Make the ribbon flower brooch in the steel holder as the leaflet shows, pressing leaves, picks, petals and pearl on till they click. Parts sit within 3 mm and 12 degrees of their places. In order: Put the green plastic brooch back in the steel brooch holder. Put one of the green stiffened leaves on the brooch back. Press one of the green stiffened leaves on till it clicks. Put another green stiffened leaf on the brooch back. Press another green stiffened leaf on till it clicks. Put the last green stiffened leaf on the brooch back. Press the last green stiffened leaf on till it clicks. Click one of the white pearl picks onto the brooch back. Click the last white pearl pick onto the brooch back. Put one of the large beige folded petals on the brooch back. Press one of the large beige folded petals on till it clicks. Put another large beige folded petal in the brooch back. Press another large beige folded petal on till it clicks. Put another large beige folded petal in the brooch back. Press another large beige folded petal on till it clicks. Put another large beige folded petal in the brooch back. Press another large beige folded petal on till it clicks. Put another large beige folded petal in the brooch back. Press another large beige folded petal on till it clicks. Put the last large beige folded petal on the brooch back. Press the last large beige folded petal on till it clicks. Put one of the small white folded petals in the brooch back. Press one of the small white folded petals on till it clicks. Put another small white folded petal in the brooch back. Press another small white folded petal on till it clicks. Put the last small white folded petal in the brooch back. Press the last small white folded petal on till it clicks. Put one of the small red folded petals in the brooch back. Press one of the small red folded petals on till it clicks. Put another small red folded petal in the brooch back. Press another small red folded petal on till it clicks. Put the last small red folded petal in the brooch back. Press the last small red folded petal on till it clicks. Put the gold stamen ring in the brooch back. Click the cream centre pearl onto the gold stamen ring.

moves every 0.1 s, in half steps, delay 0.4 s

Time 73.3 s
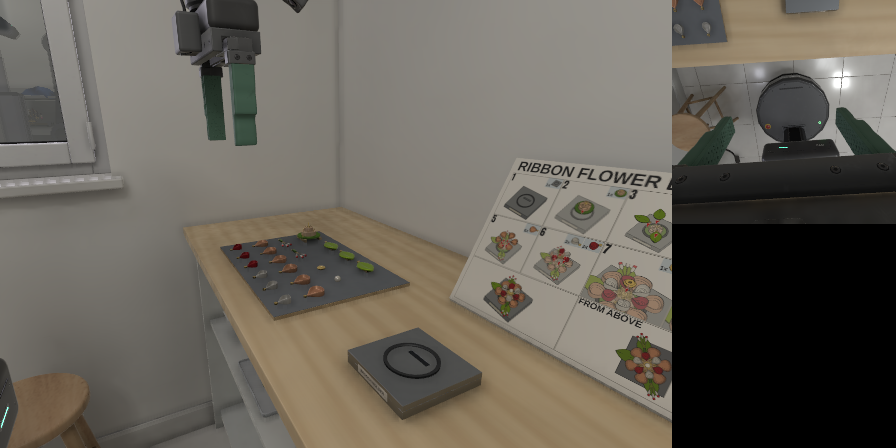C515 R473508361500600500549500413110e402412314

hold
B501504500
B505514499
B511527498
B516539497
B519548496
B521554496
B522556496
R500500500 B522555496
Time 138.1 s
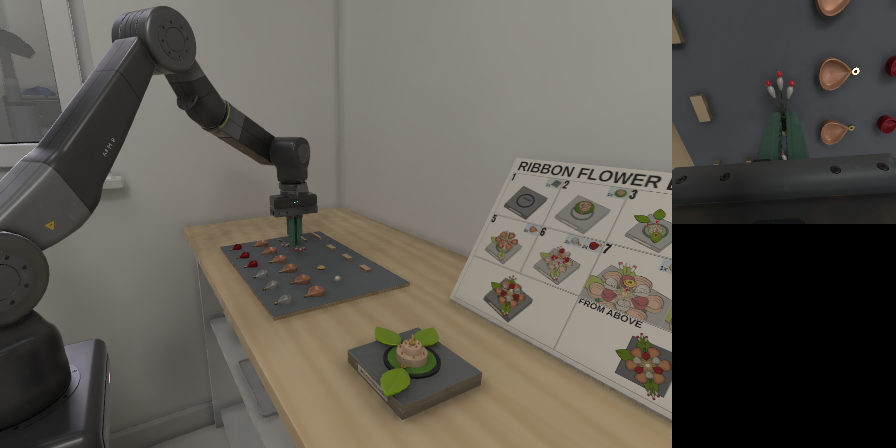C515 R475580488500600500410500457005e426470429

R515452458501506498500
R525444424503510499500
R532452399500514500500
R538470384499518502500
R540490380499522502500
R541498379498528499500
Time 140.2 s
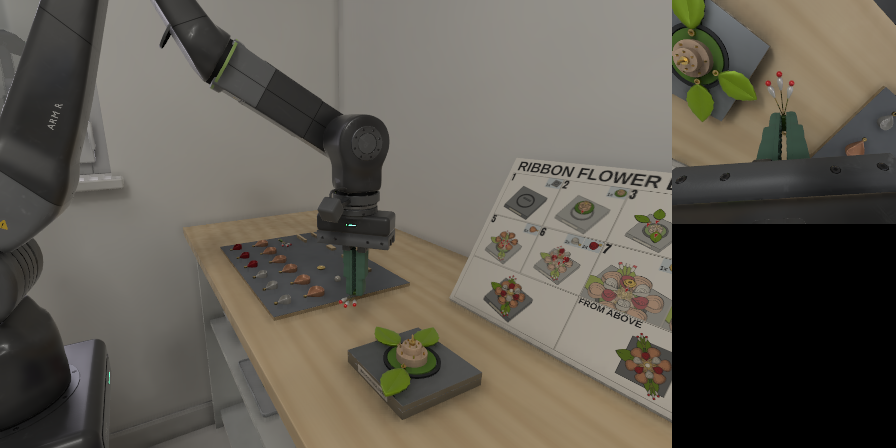C515 R510569389500600500407500538005e439452379

R515518453
R505534480498502499500
R499538497
R497532501
R497518501
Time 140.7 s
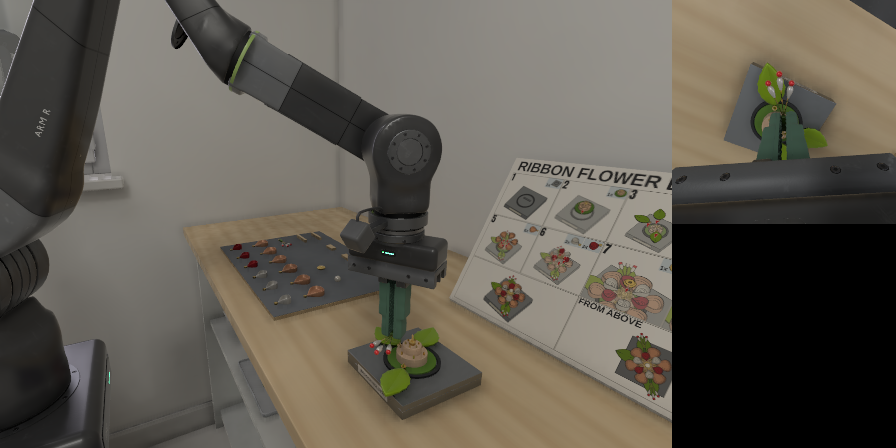C515 R521569360500600501416499553005e447455368

hold
hold
hold
hold
R498498503
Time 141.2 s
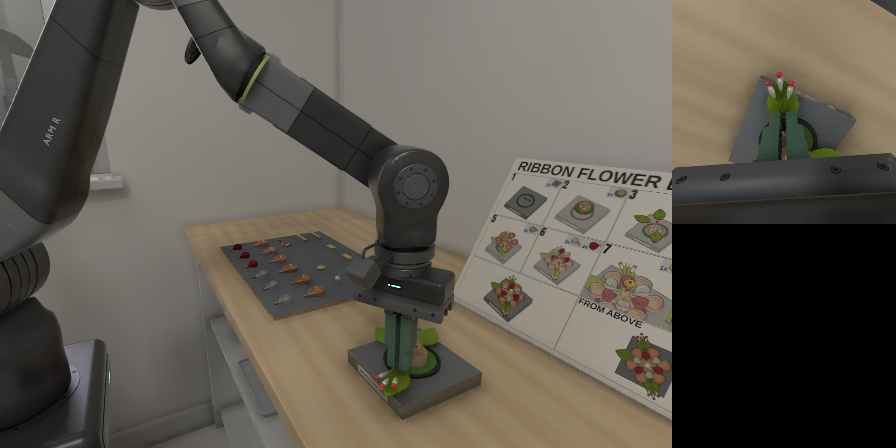C515 R522578357500600500416500554005e452458367

R497498505
R496498502
hold
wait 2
R497502501
R497504501
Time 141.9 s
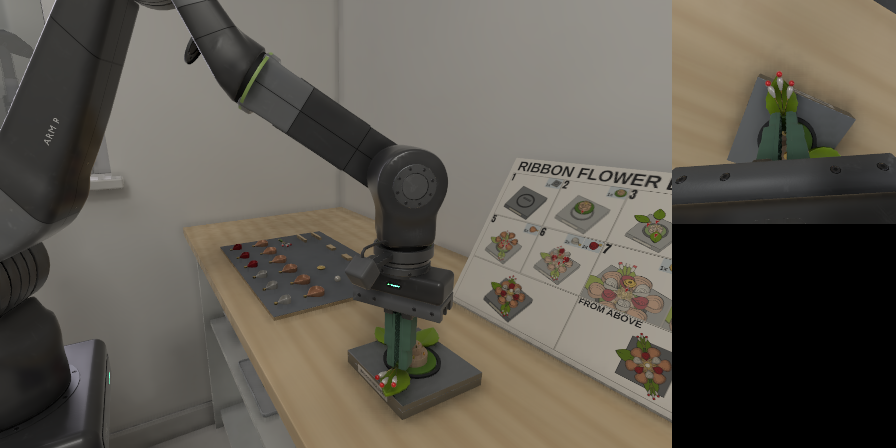C515 R521578358500600500416500554005e452458367

R497504501
R497504501
R498506499
R498506499
hold
hold
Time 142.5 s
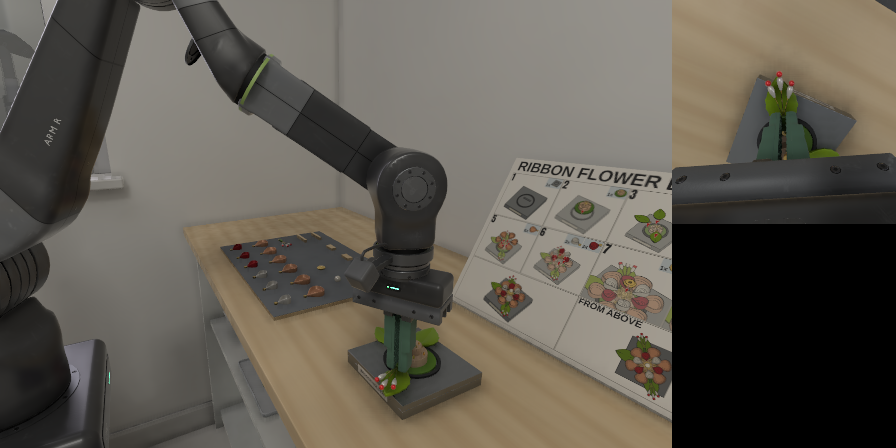C515 R521579358500600500416500554005e452458367

hold
R497506501
R497512501
R497512501
R497516501
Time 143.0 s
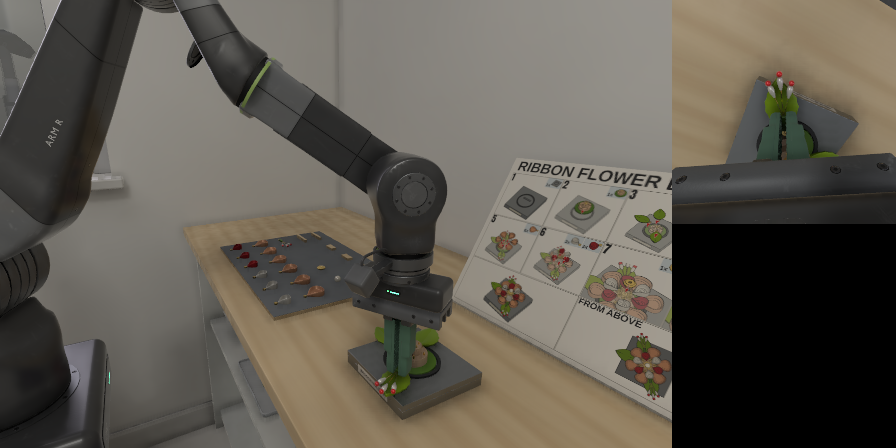C515 R521580358500600500416500554005e453459367

hold
hold
R497506501
R497500501499500502510
R497498501499500502508
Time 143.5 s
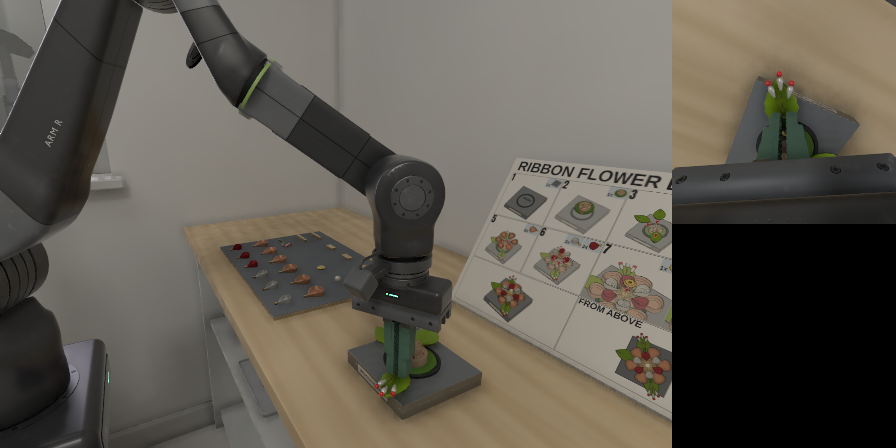C515 R521581358501600500416501554005e453459367

hold
hold
hold
hold
R498494499
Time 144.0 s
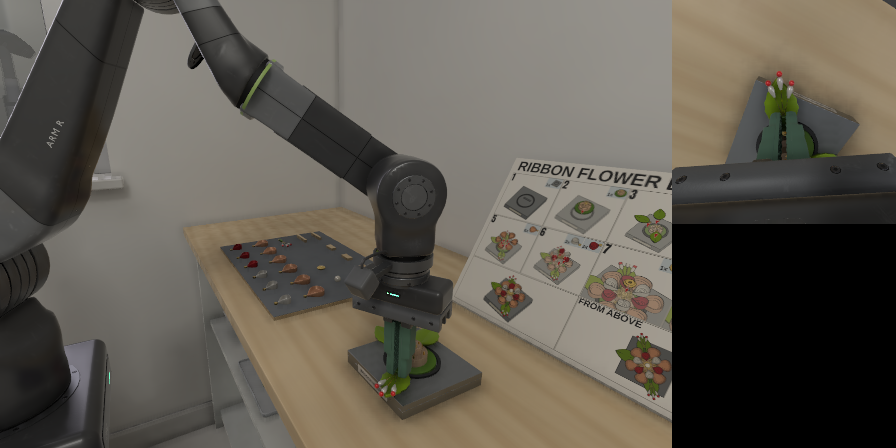C515 R521580358500600500416500554005e453459367

R498474499
R496454502
R493448512
R490454526500498500511
R476472558500494500500
R464490588500490500500
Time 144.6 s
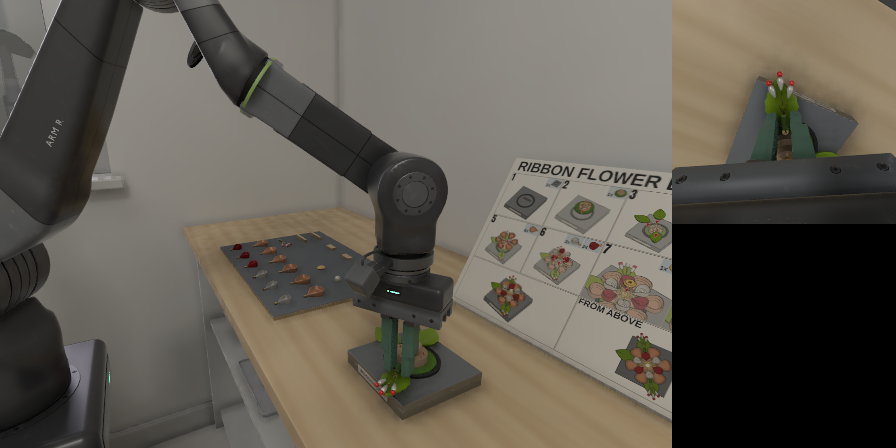C515 R521578358500600500416500554013e452458367

R457498609500486500500
R453498618500482500500
R451498622500478500500
R452498620502476501500
R452500620502472501500
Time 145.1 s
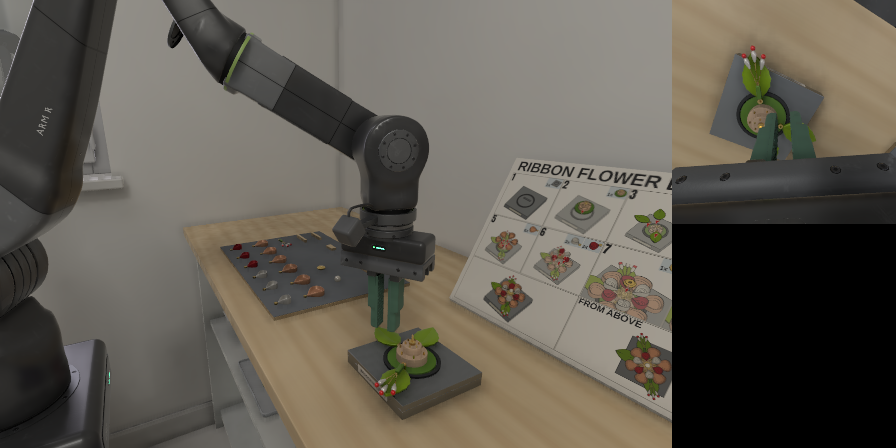C515 R517569370500600500414500551013e444453372

R452500620502470501500
R452498620502470501500
R452498620502470501500
R454498621501470498500
R454500621501470498500
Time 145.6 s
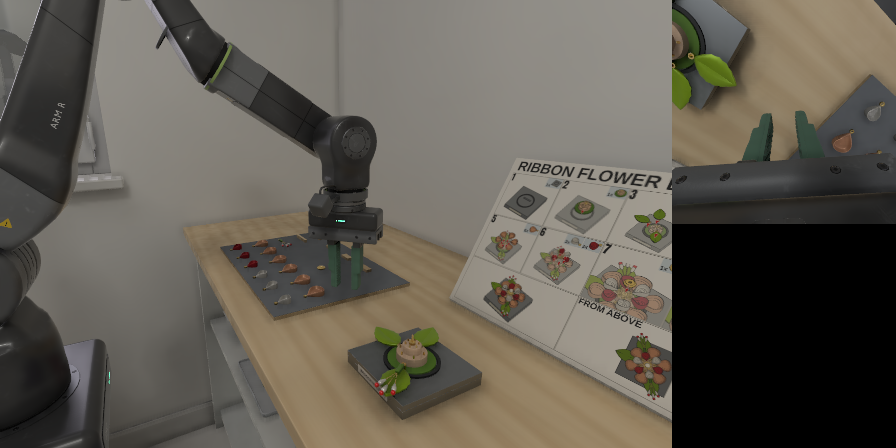C515 R504569402500600499405500531024e435451385

R454500621502470501500
R455498619502470501500
R453498618502470501500
R453498618502470501500
R455500619502470501500
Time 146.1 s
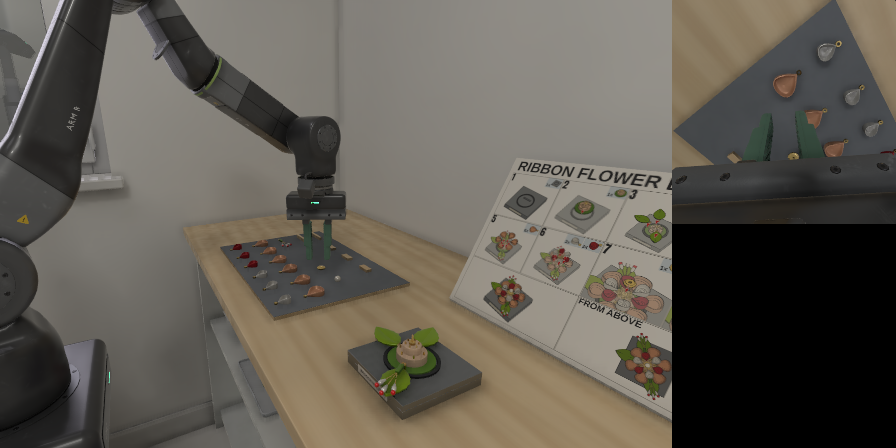C515 R491569436501600499400501503024e429453398

R455500619502470501500
R452498620502474501500
R453498618502478501500
R454500617502480501500
R457504611501484498500
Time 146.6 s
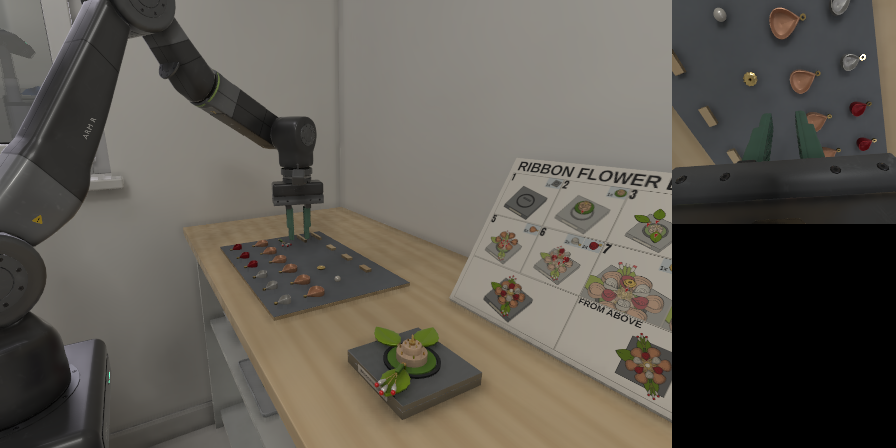C515 R479569469500600499403500475024e424459414

R465522590501490498500
R475538564502494501500
R488542533
R495532509
R499516497
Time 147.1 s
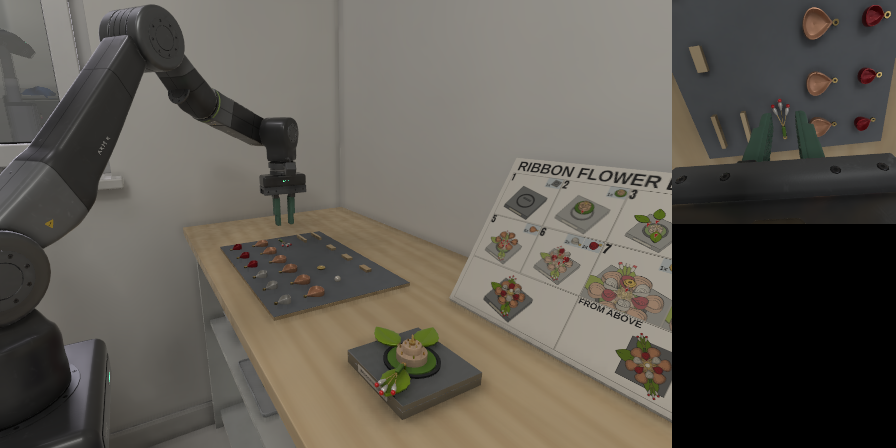C515 R467570498500600499410500457024e420470432

R499504497
hold
hold
hold
hold
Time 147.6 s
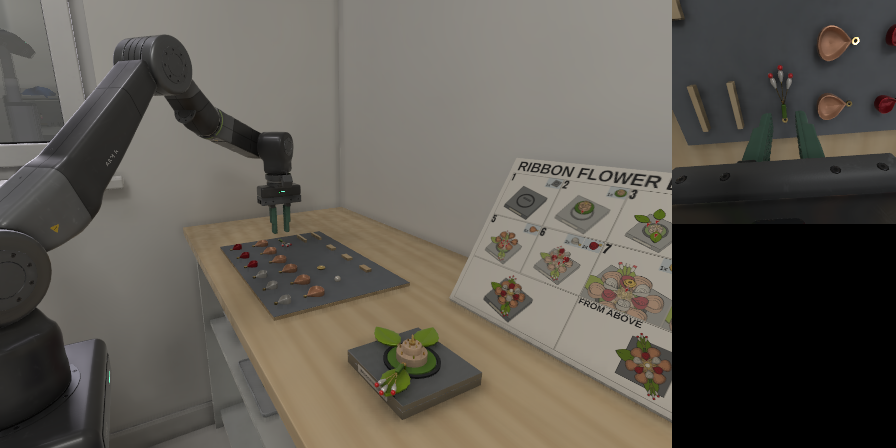C515 R463579510500600500412500453024e419478440

R500498496
R501496494
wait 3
R499516497
R499532497
R499530497
